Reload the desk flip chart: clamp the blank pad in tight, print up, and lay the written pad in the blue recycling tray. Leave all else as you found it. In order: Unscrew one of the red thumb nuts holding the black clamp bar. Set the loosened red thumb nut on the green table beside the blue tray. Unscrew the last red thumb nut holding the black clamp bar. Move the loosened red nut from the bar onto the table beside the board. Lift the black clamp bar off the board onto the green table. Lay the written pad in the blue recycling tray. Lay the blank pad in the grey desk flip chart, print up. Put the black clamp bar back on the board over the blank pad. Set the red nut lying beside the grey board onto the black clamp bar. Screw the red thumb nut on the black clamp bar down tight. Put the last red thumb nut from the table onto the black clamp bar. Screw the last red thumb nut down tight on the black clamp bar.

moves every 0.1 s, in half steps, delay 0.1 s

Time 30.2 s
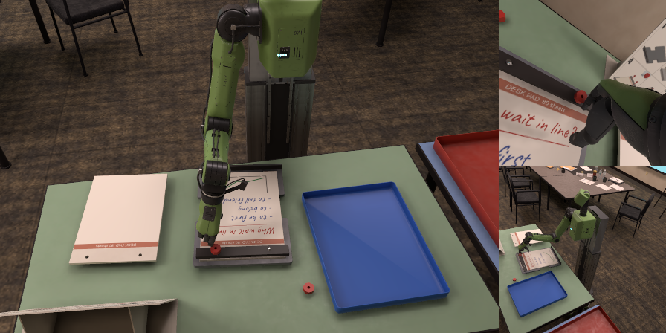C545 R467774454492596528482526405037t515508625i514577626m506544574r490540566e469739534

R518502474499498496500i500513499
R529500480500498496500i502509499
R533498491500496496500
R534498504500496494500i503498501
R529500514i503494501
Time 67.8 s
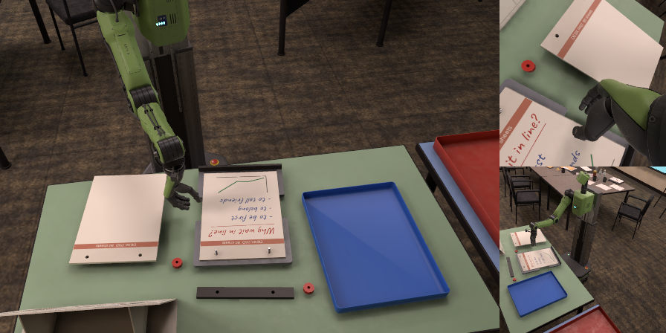C545 R450772481563578498422563503035t515521624i521572625m504572625r487573622e409722550

R529552502499500496500
R529540502499500496500
R530526501499500496500
R531514503
R532506500501500497500
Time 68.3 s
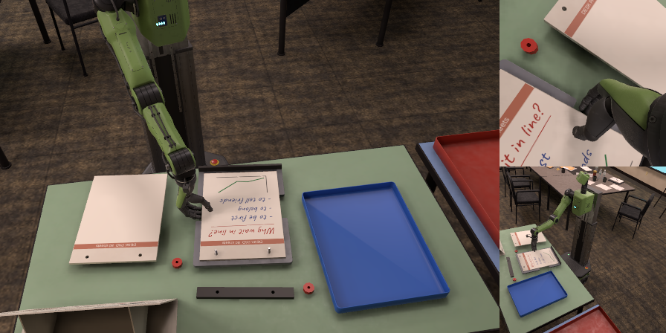C545 R458783482566575498425566503035t515521624i521572625m504572625r487573622e413718548

R528502500499500498500
R520500501499500498500
R510500503
hold
Ri500498500
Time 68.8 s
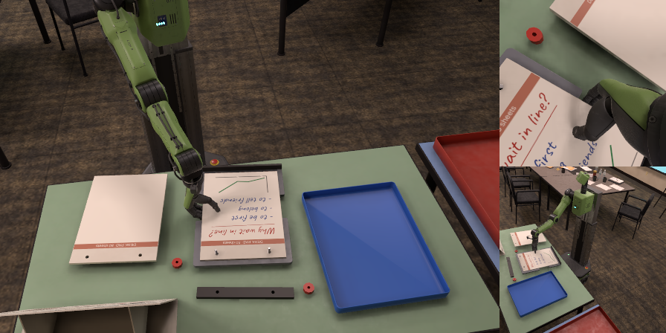C545 R464784482567574498426567503036t515521624i521574625m504572625r487573622e416714547

Rt500505500i500499500m500495500r500494500
hold
Ri500499500m500495500r500499500
Rt500504500m500495500
Rm500495500
Rt500503500m500500499
Rt500503500m500501499
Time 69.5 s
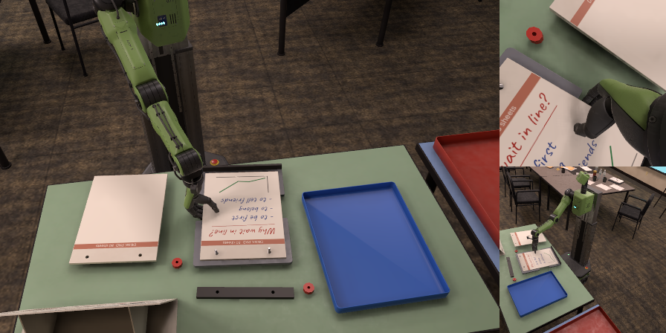C545 R464784482567574498426567503026t515528624i521574626m504565626r487571622e416715547

Rt500503500
Rt500503500
Rt500503500
Rt500503500
Rt500503500
Rt499503500
Rt499503500
Rt500503500
Rt501503499i500496500m500499500r500498499
Rt501510496i500492498m500496499r500497499
Rt502516493i500488497m501494498r501496499
R499498498500500500500t502516494m501494498
